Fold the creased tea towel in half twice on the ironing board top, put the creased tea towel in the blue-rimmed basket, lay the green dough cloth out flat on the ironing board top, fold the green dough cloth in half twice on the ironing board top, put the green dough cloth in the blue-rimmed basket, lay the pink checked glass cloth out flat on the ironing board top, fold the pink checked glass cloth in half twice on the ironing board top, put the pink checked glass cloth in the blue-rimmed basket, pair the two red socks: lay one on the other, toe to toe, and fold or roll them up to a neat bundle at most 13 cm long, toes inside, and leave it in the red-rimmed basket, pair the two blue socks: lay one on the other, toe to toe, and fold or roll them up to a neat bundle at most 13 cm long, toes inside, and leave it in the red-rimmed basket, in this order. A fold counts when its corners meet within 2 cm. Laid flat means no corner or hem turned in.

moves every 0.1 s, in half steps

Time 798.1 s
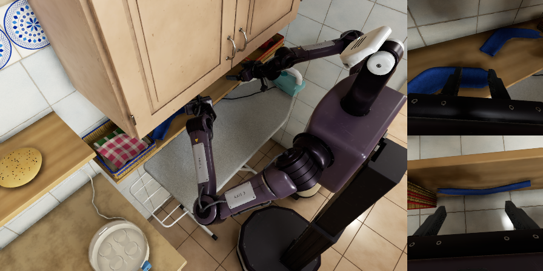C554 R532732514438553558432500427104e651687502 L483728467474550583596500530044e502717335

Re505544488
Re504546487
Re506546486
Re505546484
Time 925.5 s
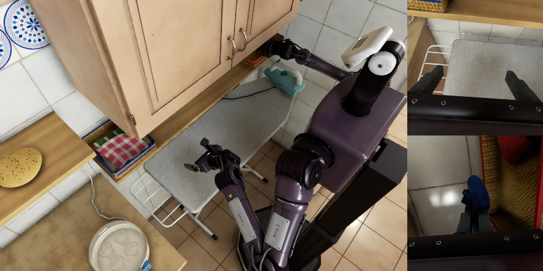C554 R558726566437524574515597482009e669723477 L487750406445567550568500573110e543723294

R498506496499500498500
R497516495495502496500
R496524493493502495500
R495526494492502493500
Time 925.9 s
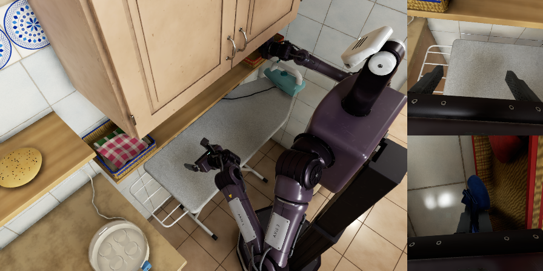C554 R557730565439529573519596478009e667723477 L487750406445567550568500573110e543723294

R495524496489502492500
R498522496488502490500
R501518497487500488500
R502516499486500489500
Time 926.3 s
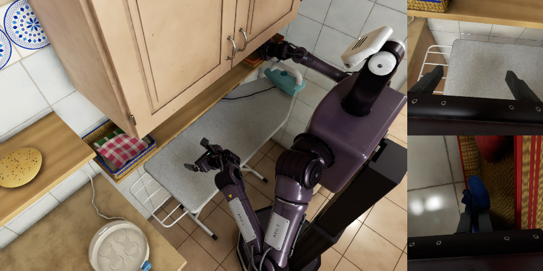C554 R556735565442540571526592469009e664724478 L487750406445567550568500573110e543723294

R502514499486500489500
R501516497485500488500
R501514497485500488500e477496516
R503514496486500489500
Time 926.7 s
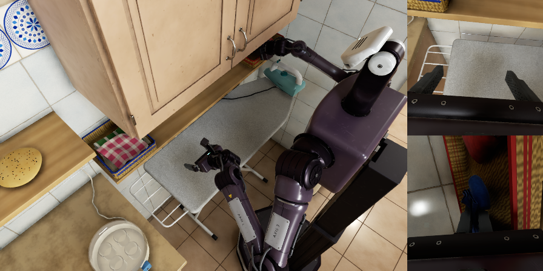C554 R556739566446553566533585459009e660724481 L487750406445567550568500573110e543723294

R504516495487500488500
R504516495485500488500e462508504
R504514495485500488500e452516498
R504516494485500488500e455510500
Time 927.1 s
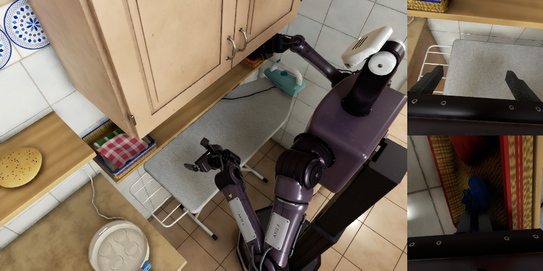C554 R557743565451564559540577450009e653725481 L487750406445567550568500573110e543723294

R504512494488500490500e463506503
R504506495492500493500e471506501
R503504496495500496500
hold
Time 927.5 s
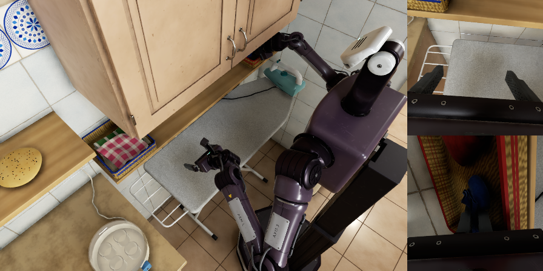C554 R557744565454569556544572446009e647726481 L487750406445567550568500573110e543723294

R503500496
hold
hold
hold
R502500499499500498510
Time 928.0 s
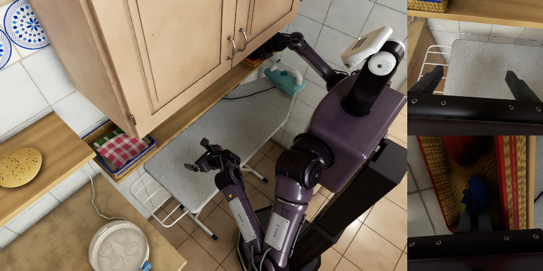C554 R557745564454569556544572446009e647727481 L487750406445567550568500573110e543723294

R502502499496500497512
hold
R500498500500500500518
R500494500500500500500
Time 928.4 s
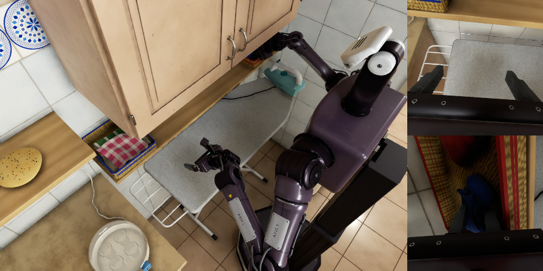C554 R557745565455570555545571446027e646726482 L487750406445567550568500573110e543723294

R498492501500500500506
R498492501
R498494501500500500505
R498494501
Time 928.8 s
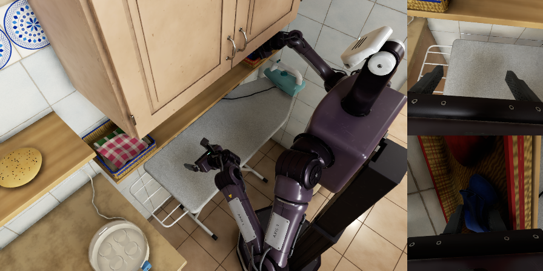C554 R557744566455570555545571445038e645726482 L487750406445567550568500573110e543723294

R498494501
R501494502
R501494502
R500494500
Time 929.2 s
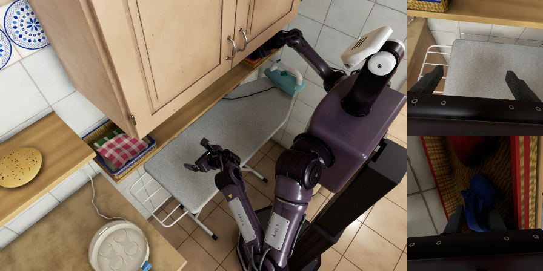C554 R556743566455570555545571445038e644725483 L487750406445567550568500573110e543723294

R499494498
hold
hold
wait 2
R506496495499500498500
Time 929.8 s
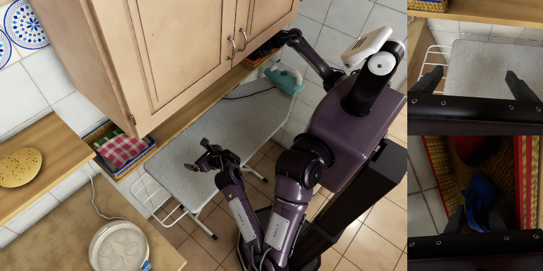C554 R556743566455571555545571445038e644725483 L487750406445567550568500573110e543723294

R511494490496500497500e484506495
R511490486e481512489
R511488481e487512488
R512484483e492512488
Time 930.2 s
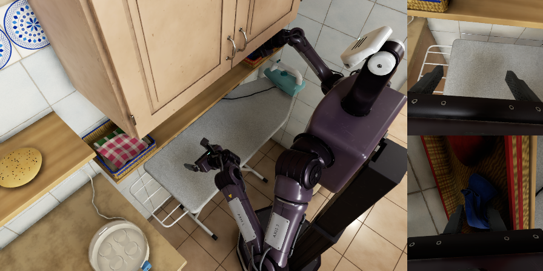C554 R558741564456572554545569444038e642728481 L487750406445567550568500573110e543723294

R512480485503500501500e494512488
R512480487505500504500e499514485
R510480488507500505500e504514482
R510480488507500505500
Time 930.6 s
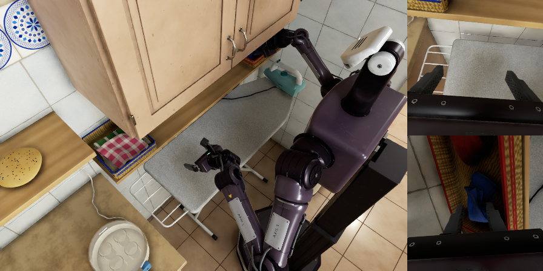C554 R560737561454569556544572447038e642731477 L487750406445567550568500574110e543723294

R510480488508500507500
R510478488508500507500
R512480487508500507500
R512480487511500508500
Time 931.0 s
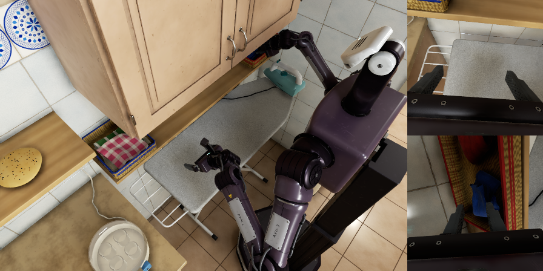C554 R562733559451563560540578451038e646733474 L487750406445567550568500573110e543723294

R512480487512500510500
R513480486512500510500
R512482485512500510500
R510484488511500508500
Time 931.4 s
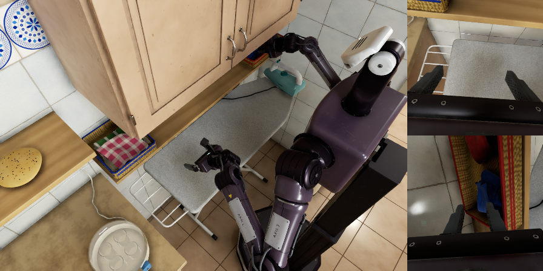C554 R565729556446554565534584458038e654735469 L487750406445567550568500573110e543723294

R509488491507500505500
R505492493504500503500
hold
hold
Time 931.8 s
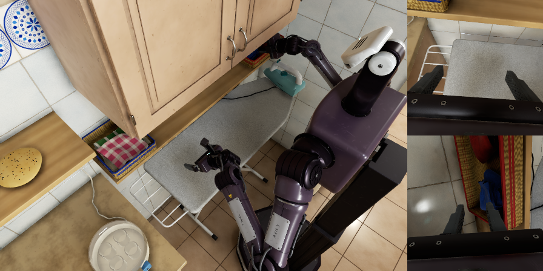C554 R565727555445550567532587461038e657735468 L487750406445567550568500573110e543723294

hold
hold
R505498497504498498500
R508498494507496496500e520492503
R512496492508494494500
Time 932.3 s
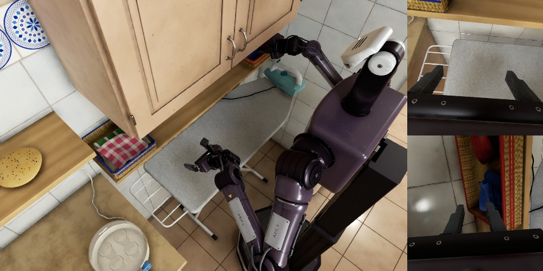C554 R566727555445549567534587464038e659734468 L487750406445567550568500573110e543723294

R513498491510492493504
R515498490513490491500
R514496488514490488500
R514496488514490488500
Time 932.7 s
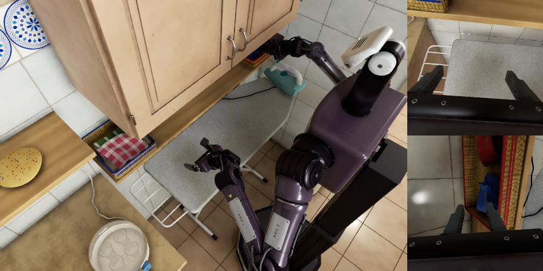C554 R569727553444547568543587475038e665733467 L487750406445567550568500573110e543723294

R514496488516488487508
R515496490520486486500
R515496490520486483500
R514496493520486481500
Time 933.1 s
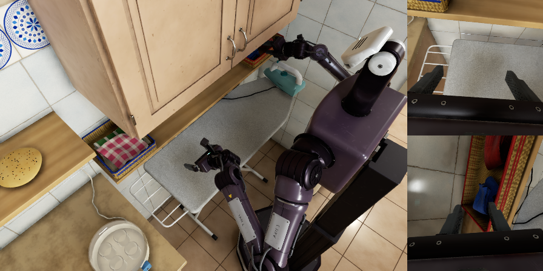C554 R572726551442544569554584492046e673729466 L487750406445567550568500573110e543723294

R512498496520486481504e530474507
R510498497521486480500
R510500497520486478500
R510498497520488478500
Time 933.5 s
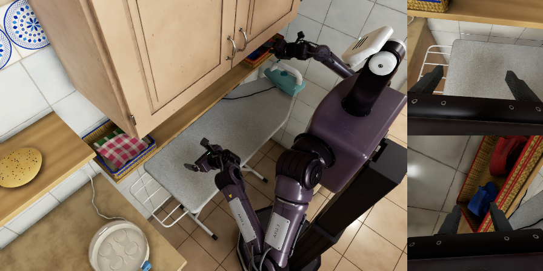C554 R574727551442543569567574511050e679724467 L487750406445567550568500573110e543723294

R509496495522488477504
R509500495520486478500
R510498497520486478500
R510498497520488478500e521472510
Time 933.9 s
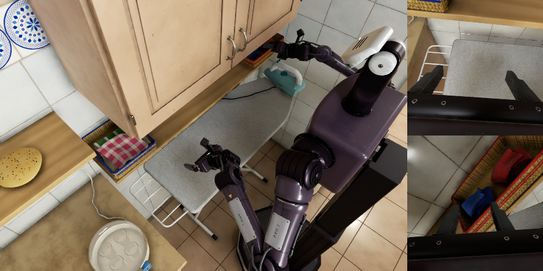C554 R576726551442541570576558529054e684719468 L487750406445567550568500573110e543723294

R508498498520488478504
R508498498520486478500
R507496496520486478500
R507498496521488480500
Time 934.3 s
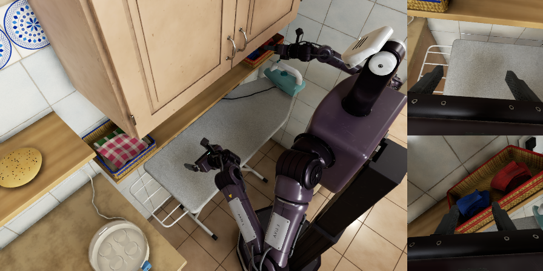C554 R578726551441540570580539545058e688713469 L487750406445567550568500573110e543723294

R506498499521488480504
R506498499520486478500
R507496501522486477500e513470512
R507498501520488478500
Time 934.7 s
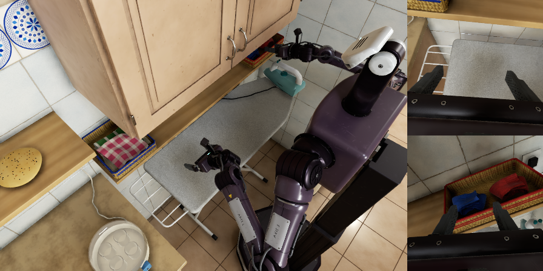C554 R579726551440538571580516558062e691708470 L487750406445567550568500573110e543723294

R504498500520488478504
R504498500520486478500
R504498500520486478500
R506498499520488477500
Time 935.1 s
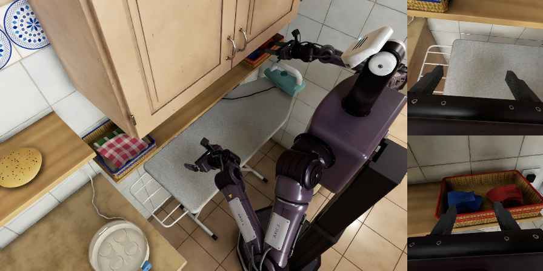C554 R580726552440537570574493567066e693704471 L487750406445567550568500573110e543723294

R506498499518488478504
R504498500518486478500e504472512
R505496502519486475500
R505498502519486475500
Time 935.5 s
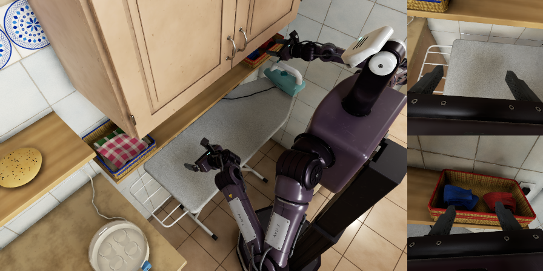C554 R581726552439539569563470572070e694698473 L487750406445567550568500573110e543723294

R504498500518486478503
R504496500518488478500
R507498501520488477500
R505498502520486477500
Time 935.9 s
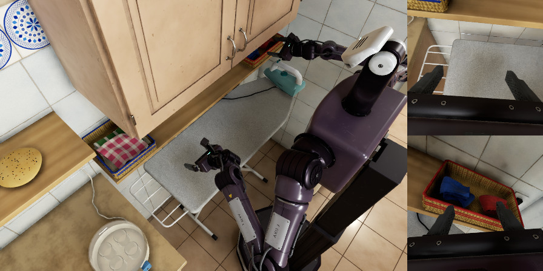C554 R581726553439540569548450572073e695695474 L487750406445567550568500573110e543723294

R504500500516488478500
R504498498510492488500
hold
R501498497500500500500
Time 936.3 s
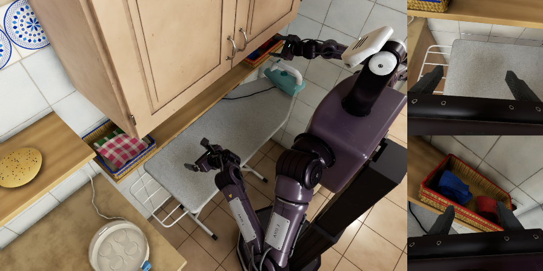C554 R582726554439540568538440570073e695694474 L487750406445567550568500573110e543723294

hold
R501498497501500497504
R504498498508494489500
R504498500515488481500
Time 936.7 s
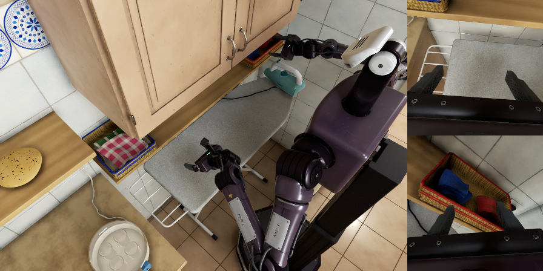C554 R582726554439541568534436569073e695693475 L487750406445567550568500573110e543723294

R504498500518488478500e500480509
R504496500520488477506
R504498500520486477500
R505498502520486477500
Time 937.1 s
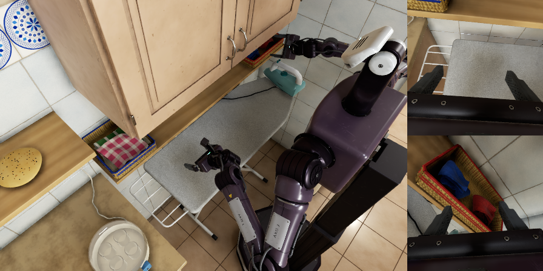C554 R583726555440542568515422561081e695691476 L487750406445567550568500573110e543723294

R505498502518486478500
R504498500518486478504
R504498500520486477500
R504498500517486476500
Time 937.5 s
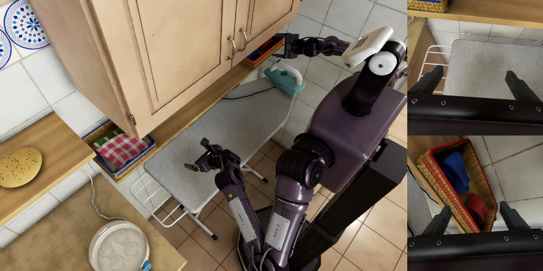C554 R584726555440543567493414550085e695689476 L487750406445567550568500573110e543723294

R503498501517484476500
R503498501518484478504
R504500503516484478500
R504500503515484477500
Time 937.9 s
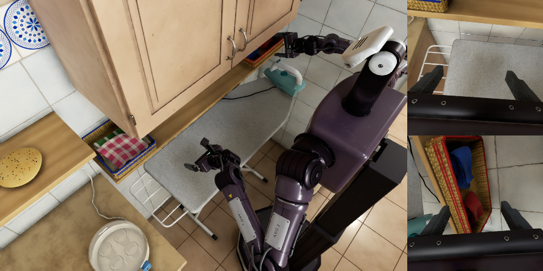C554 R584726556440546566472411537089e695688477 L487750406445567550568500573110e543723294

R503500501517484476500
R503500501517484476504
R502498504516484478500
R502498504516484478500
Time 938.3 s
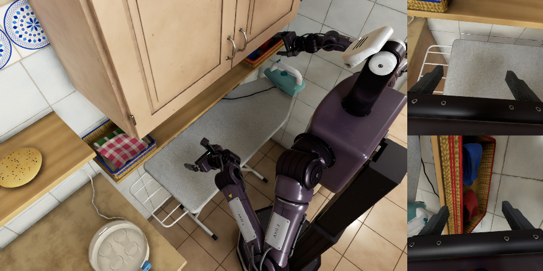C554 R585727558440549564452415521093e694686478 L487750406445567550568500573110e543723294

R504500503515484477500
R502500504515484477504
R502500504517484476500
R502500504517484476500
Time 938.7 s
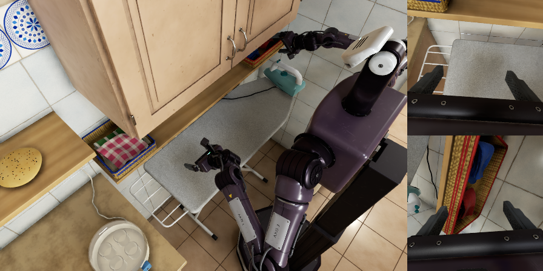C554 R585727559442552563436424503097e693683480 L487750406445567550568500573110e543723294

R502500504516484478500
R501500502516482478504
R501500502515482477500
R502500504515484477500
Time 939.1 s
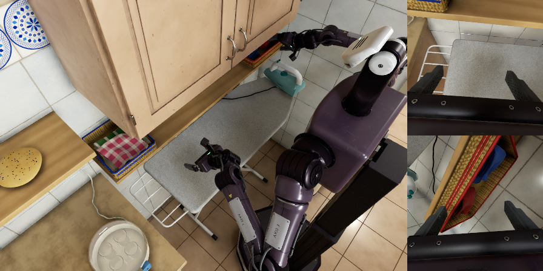C554 R585728560443555561424437485101e692681482 L487750406445567550568500573110e543723294

R500500504516484478500
R500500504516482478500
R500500504515480477500
R500500504516480478504
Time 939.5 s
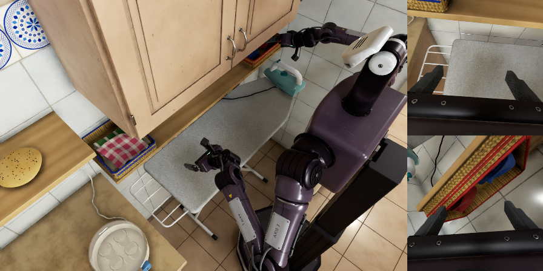C554 R585728562444557560417454467101e690679484 L487750406445567550568500573110e543723294

R500500504514480479500
R500502504513482478500
R498500505514482479500
R497500504512482480500
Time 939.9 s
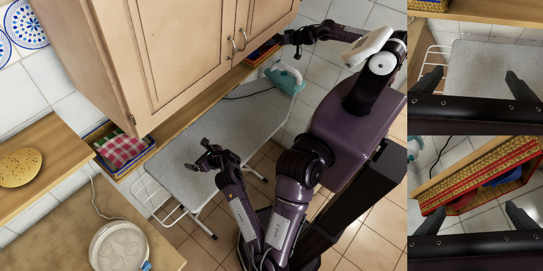C554 R585729564445560558418472450105e688676486 L487750406445567550568500573110e543723294

R500500504512484483500
R499500503512484483500
R499500503510486484500
R499500503509488487505
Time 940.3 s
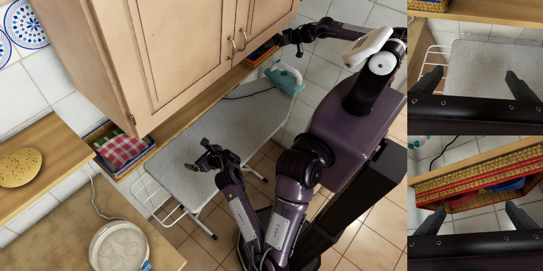C554 R584730566446563557422488439105e686674488 L487750406445567550568500573110e543723294

R499500503508488489500
R498500501508490489500
R500498500506492490500
R502498499504494494500
